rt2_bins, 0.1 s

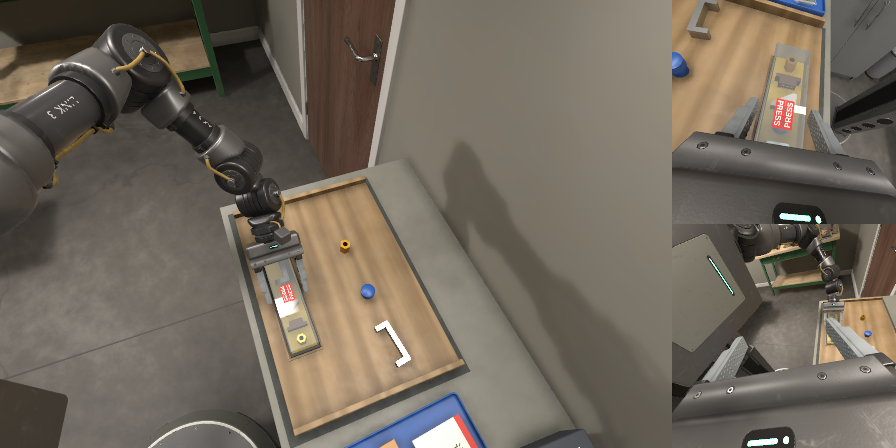R 374 -42 466, -51 79 -34, 85 52 -5, 110. L 363 386 52, 17 -75 -64, -98 -21 -1, 70. Camera 395 80 799, 11 52 -85, 99 -15 4

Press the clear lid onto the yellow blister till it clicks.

0 128 128 128 128 128 128 0 128 128 133 128 128 128 93
